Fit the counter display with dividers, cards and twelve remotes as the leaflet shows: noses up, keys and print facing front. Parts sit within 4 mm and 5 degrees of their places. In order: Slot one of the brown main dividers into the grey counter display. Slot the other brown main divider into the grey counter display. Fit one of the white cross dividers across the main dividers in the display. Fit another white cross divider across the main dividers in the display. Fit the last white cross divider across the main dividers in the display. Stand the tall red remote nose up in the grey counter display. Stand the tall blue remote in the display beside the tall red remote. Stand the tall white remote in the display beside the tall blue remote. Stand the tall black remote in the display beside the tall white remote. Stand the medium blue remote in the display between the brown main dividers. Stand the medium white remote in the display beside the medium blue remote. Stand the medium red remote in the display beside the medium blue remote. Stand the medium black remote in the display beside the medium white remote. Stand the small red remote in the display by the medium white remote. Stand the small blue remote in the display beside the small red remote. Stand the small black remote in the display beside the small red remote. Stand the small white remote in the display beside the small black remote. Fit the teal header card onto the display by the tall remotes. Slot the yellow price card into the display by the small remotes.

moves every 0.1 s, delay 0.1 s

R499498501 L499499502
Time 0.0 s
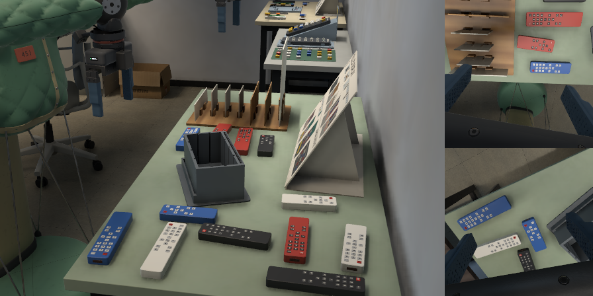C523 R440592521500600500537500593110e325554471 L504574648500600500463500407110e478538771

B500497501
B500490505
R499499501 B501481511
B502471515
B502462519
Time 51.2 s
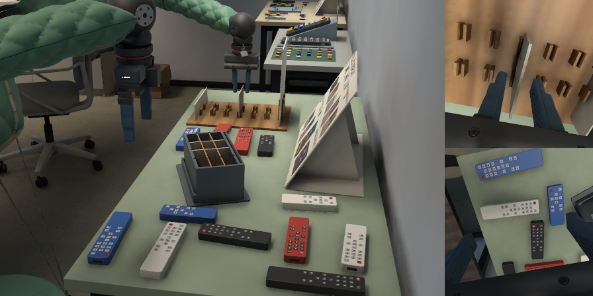C523 R457592488500600500513500599110e358554412 L515635681500600500402500518030e419557761

hold
hold
L499496500
L499486500
L498475498500501500500
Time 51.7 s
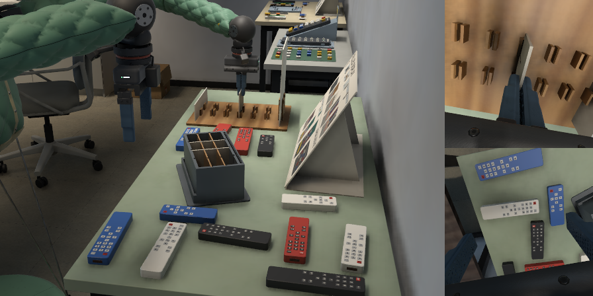C523 R457592488500600500513500599110e358554412 L515635681500600500402500518002e419557761

L496466485500505500500
L494461470500510500500e515485484
L493465455501513500500e522481476
L491473446501514500500e527485471
L490480441500514500500e528488469
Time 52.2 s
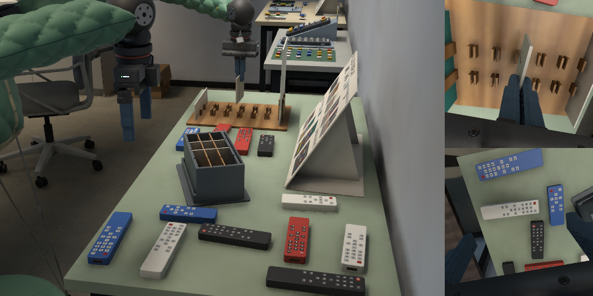C523 R457592488500600500513500599110e358554412 L513618666500600501406500533002e425549754

L490483441499514500500e528488467
L490485441499515500500
L490486441500515500500
L490487440500514500500
L490489440499514500500e529492456
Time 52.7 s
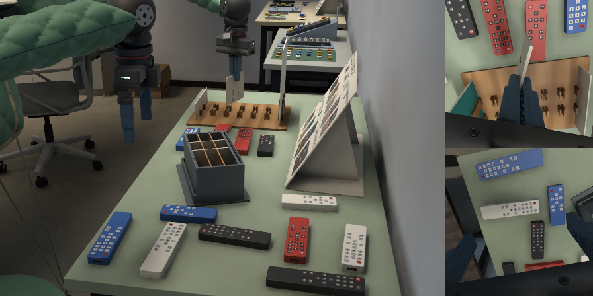C523 R457592488500600500513500599110e358554412 L508610634500600501418500557002e438543736

L489491440499515500500
L489491440499514500500
L490492442499514500500
L490493441500515500500e524497450
L490493440500514499500e522496448
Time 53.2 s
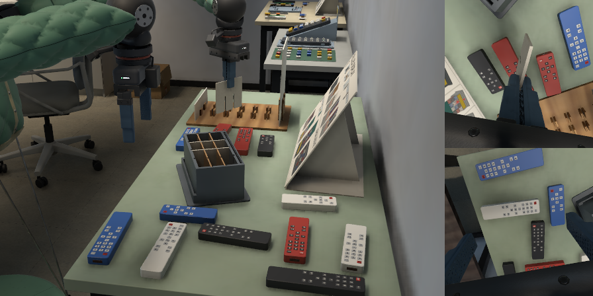C523 R457592488500600500513500599110e358554412 L502606600500600500437500578002e450538712

L490494441499514499500e521499446
L489496439499515500500
L490498441499514500500
L490501441500514500500
L490503442500514500500
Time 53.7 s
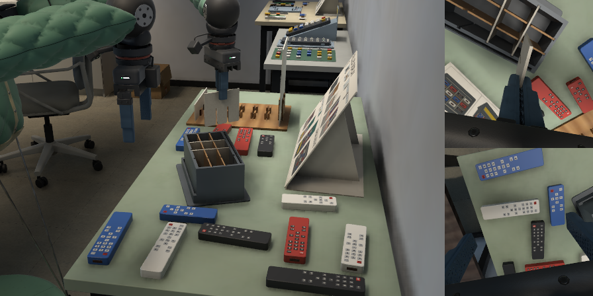C523 R457592488500600500513500599110e358554412 L497605567500600500460500592002e459538684

L490506447499513499500
L492510454499511499500e508510452
L494513469499509500500
L496513483499506500500
L498508496
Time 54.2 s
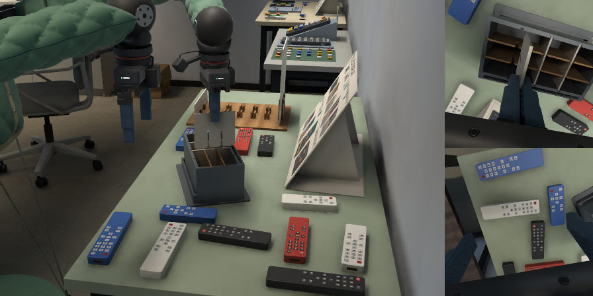C523 R457592488500600500513500599110e358554412 L493610543500600500480500598002e462541665

L499502501
hold
hold
hold
hold
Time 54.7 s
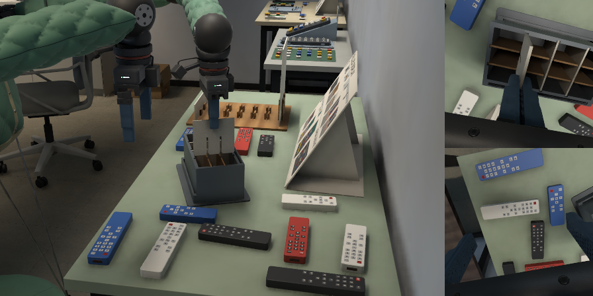C523 R457592488500600500513500599110e358554412 L493612542500600500481500598002e463542665

hold
L499498503
hold
hold
hold
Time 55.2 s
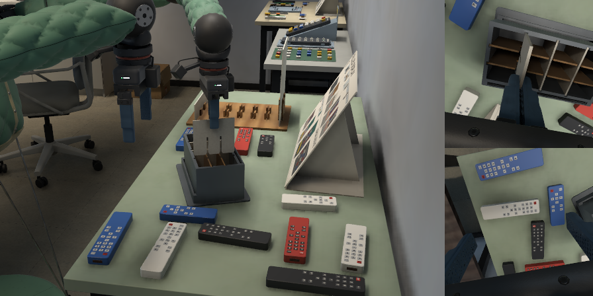C523 R457592488500600500513500599110e358554412 L493612543500600500481500598002e463542666

L499502501
L500506501
L500506501
L499504502
L498502505
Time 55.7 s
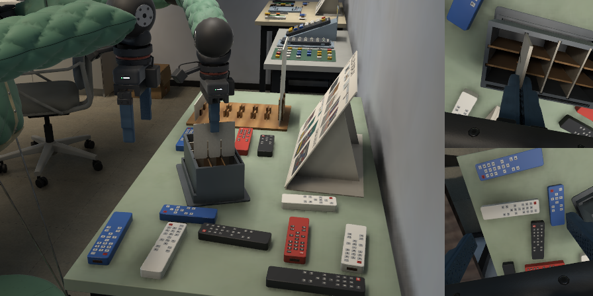C523 R457592488500600500513500599110e358554412 L493615543500600500481500598002e463543665

L498500506
L499500499
L500500493
L499500499
L498500508
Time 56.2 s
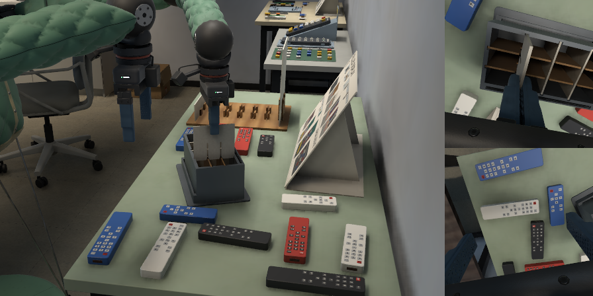C523 R457592488500600500513500599110e358554412 L493616542500600501481499598002e463543664

L499500503
L501500494
L500499496
L499499502
L499499505
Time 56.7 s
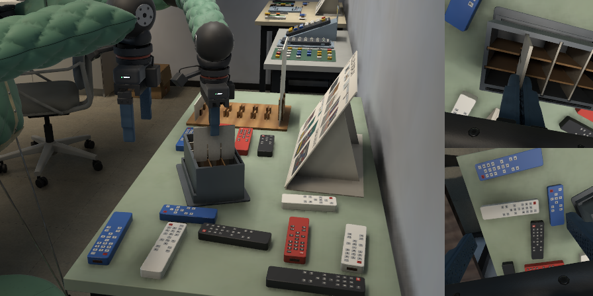C523 R457592488500600500513500599110e358554412 L493616542500600500481500598002e463544665

hold
hold
L498498501
hold
hold
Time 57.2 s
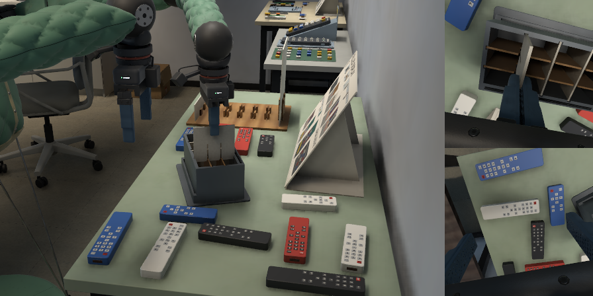C523 R457592488500600500513500599110e358554412 L493616543500600500481500598002e463544666

L499507501
L500516500
L500520500
L499517501
L498513501
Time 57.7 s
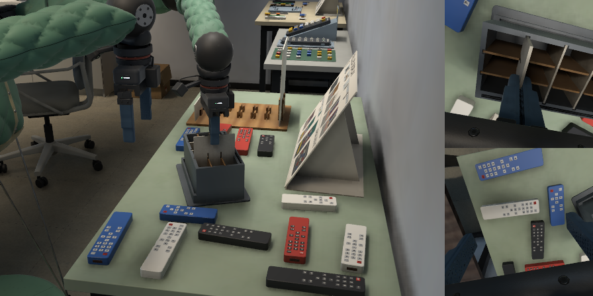C523 R457592488500600500513500599110e358554412 L493624542500600500481500598002e464548665

L499509502
L499512501
L499517501
L499518501
L499516501
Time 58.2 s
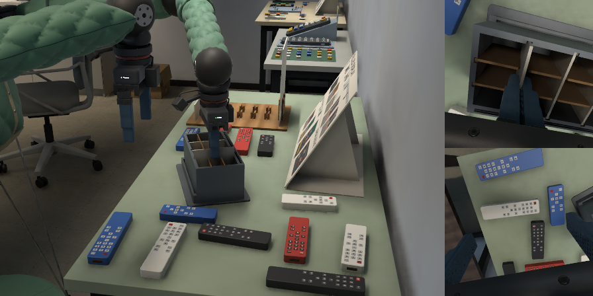C523 R457592488500600500513500599110e358554412 L493633543500600500481500598002e465553664

L499511501
L499506501500500500511
L499502501
hold
hold
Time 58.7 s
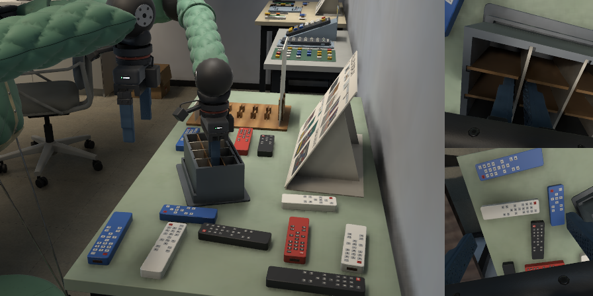C523 R457592488500600500513500599110e358554412 L493637542500600500481500598013e465555664

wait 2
L499487501
L499474504
L502463514500494500500e497484507
L506461528500487500500e495480519
L510470543500483500500
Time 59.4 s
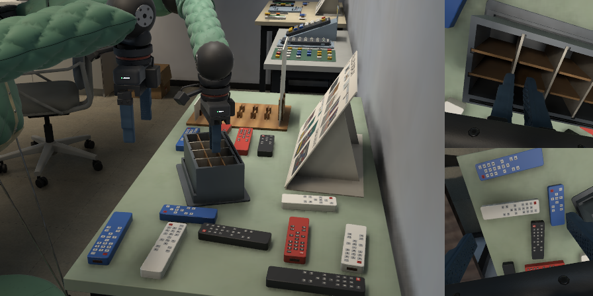C523 R457592488500600500513500599110e358554412 L494624548500600500472500596013e464547670

L513482555500480500540
L514492560500480500540
L514496560500480500540
L514499562500479500538
L513502559500480500500e488501539
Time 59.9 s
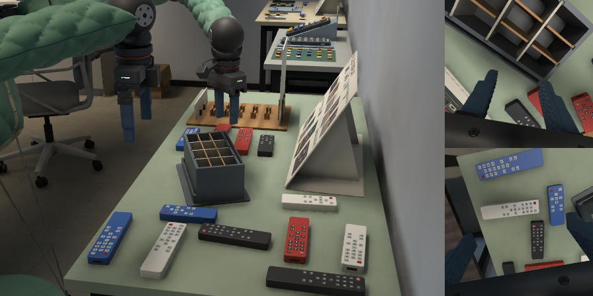C523 R457592488500600500513500599110e358554412 L502619580500600499438501578068e458544697

L514504560501480500500e487503538
L514505561501479500500e487507537
L514509560500479501500e487510535
L514511561500479500500
L513514559501480500500
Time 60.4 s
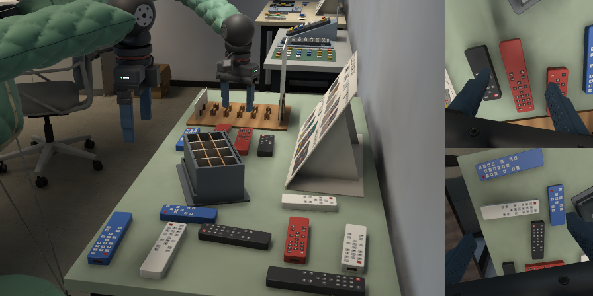C523 R457592488500600500513500599110e358554412 L511624612500600500413500549068e448546721

L513517558501480500500
L511521550500482500500
L509523543500483500500e492513517
L506520527500488500500
L503516514500492500500
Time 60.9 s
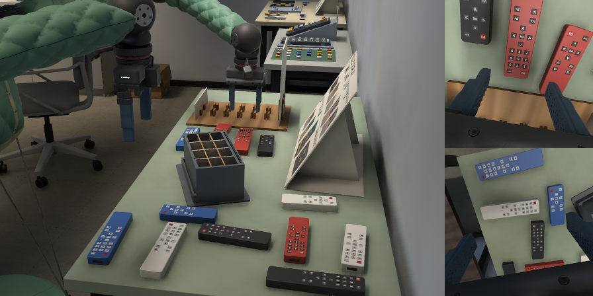C523 R457592488500600500513500599110e358554412 L517635636500600500402500519068e442551734

L500510505
hold
hold
hold
hold
L500515501500499499500
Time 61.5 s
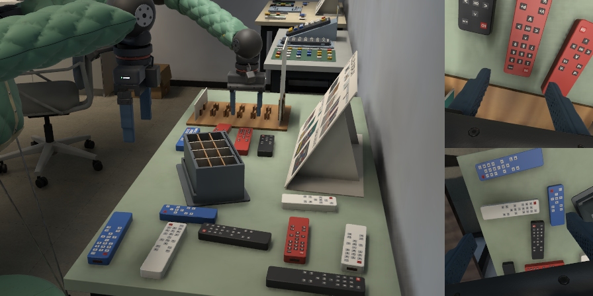C523 R457592488500600500513500599110e358554412 L517638637500600500401500516068e441553735

L500530501
L499532501
L499525500500500500500
L499518501
L499511501500500500460e506505492
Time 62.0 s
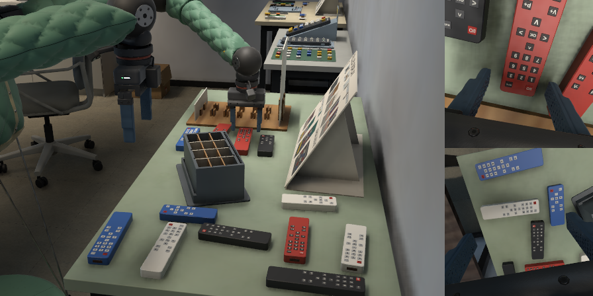C523 R458592488500600500513500599110e358554412 L517653637500600500401500515068e443560734

L499506501500500500460e505503493
L499500501500500500460
L499499501500500500460
L499499501500500500460
L499499501500500500490
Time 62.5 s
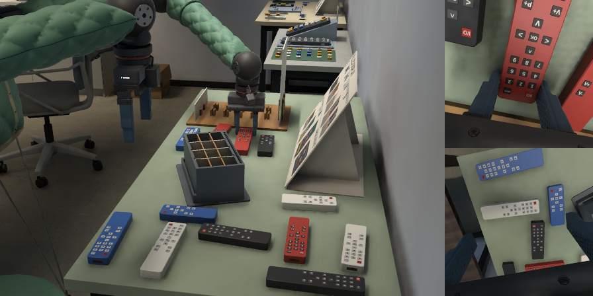C523 R457592488500600500513500599110e358554412 L517654637500600501401500515042e444559733

L499497501500500500490
L499486501500500499490
L499472501502502497500
L500456499507506493500
L501445495512509489500e503468486
L500439488514511486500e504460479
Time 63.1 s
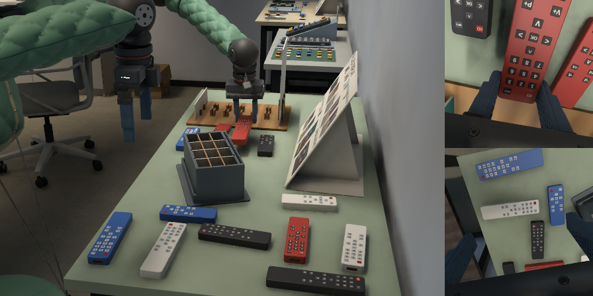C523 R457592488500600500513500599110e358554412 L517638636510599510403508523042e443549732

L499438481515512485500e506459473
L498442474516512486500e509463466
L497444467516513486500e510462460
L496451462515513486500e510465455
L495453458515512485500e509465450
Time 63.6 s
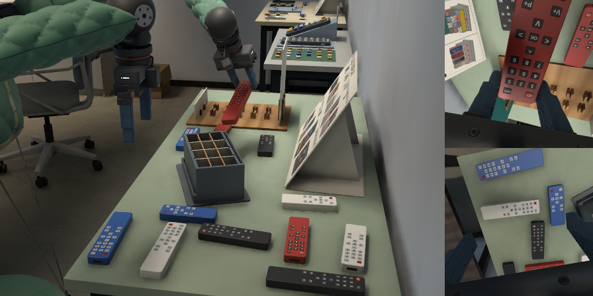C523 R457592488500600500513500599110e358554412 L517607620541586531416522549042e445527716

L493457454516512485500e509467445
L492459450516512485500e508469441
L492465447515512485500e507473438
L492469444515513485500e505476435
L491473444515513485500e503479434
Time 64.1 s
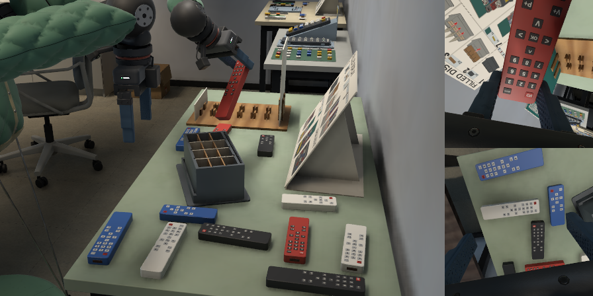C523 R457592488500600500513500599110e358554412 L513587592570559540437525574042e446508685

L490476443515512485500e501482432
L490479439515513485500e499486428
L490484438515513485500e497491426
L489490438515513485500e495496426
L489497439515512486500e494501427
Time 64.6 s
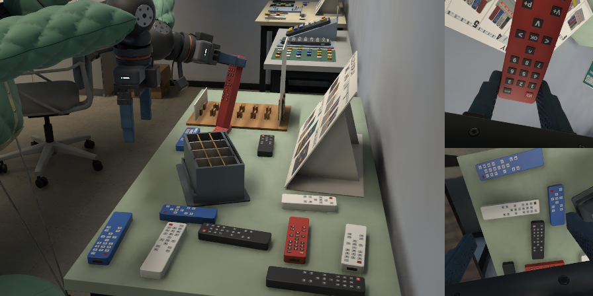C523 R457592488500600500513500599110e358554412 L508578559591525533463515592042e443499649

L490507446514511487500e495509432
L491515456512510488500e496514441
L494519472509509490500
L497517488506506494500
L498509498503503497500
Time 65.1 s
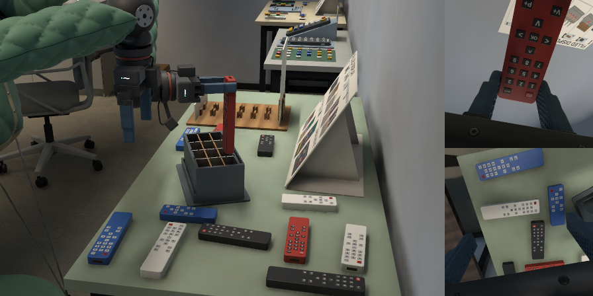C523 R457592488500600500513500599110e359554412 L504587538598501519481501598042e440502623

hold
L499498502
hold
L500499501
L500503501
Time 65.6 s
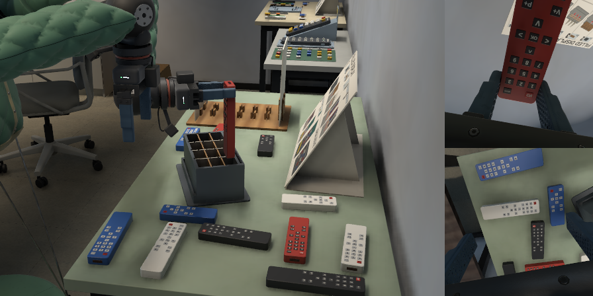C523 R457592488500600500513500599110e359554412 L504587537598500518482500598042e440503623

L500506502500499500500
L500511502
L499516501
L499521501e507519487
L499526501e508522485
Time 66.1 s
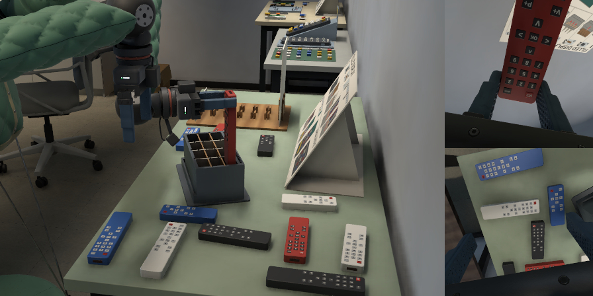C523 R457592488500600500513500599110e359554412 L505595538598500519481500598042e442508620

L498528501e510526486
L499528502e510526488
L499523502e508523489
L498518501e506520490
L498514501
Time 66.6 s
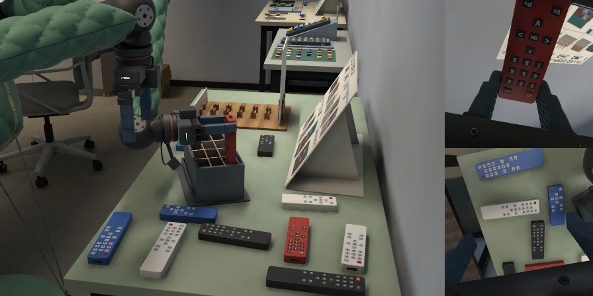C523 R457592488500600500513500599110e359554412 L504610538598500519481500598042e446517615

L499510501
L499505501
L499502501500500500514
hold
hold
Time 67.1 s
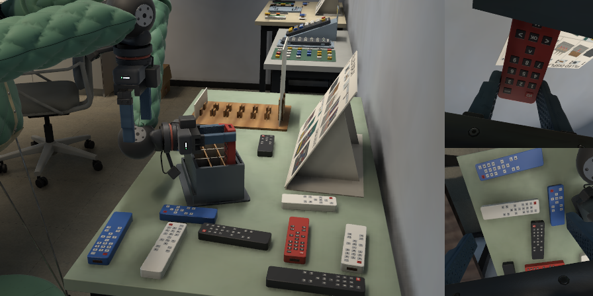C523 R457592488500600500513500599110e359554412 L504613537598500519481500598050e447520614

hold
hold
hold
R497501502511506501460 L499487501
R495505502523512502460 L498474503500500501500
R494506501527515502460 L496462509499500504500e495476519
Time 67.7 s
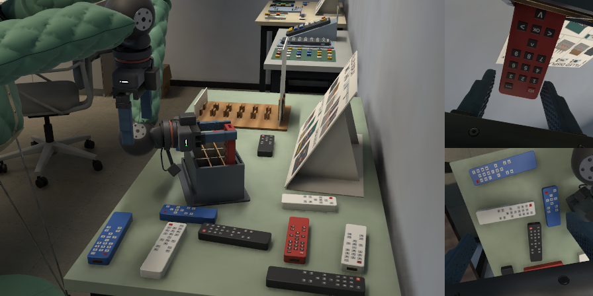C523 R457594488499599517522484596104e353558410 L504608538598501519481500598056e446517616

R494504501527516503464 L493456519498500509500e494468534
R495503502526517504500 L490459536497500513500e496467552
R496503502526518505500 L486470549497500516512e498473564
R497502501526518505500 L484478556496500517500e497478570
R497502498525518506500 L483483557496500517500e495483572
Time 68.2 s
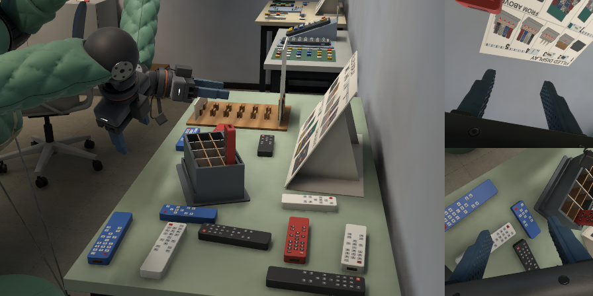C523 R455596489505579561552446566068e337567405 L498590558595525518481500598064e442498648

R497502497524518507500 L482486557497500516500e492489571
R497502497524518508500 L481488558497499517500e489493572
R497502496523519509500 L481488559497499517500e486496574
R497502496522519509500 L481489559497500517500e484500574
R497502496522519510500 L480492559497500517500e481505573
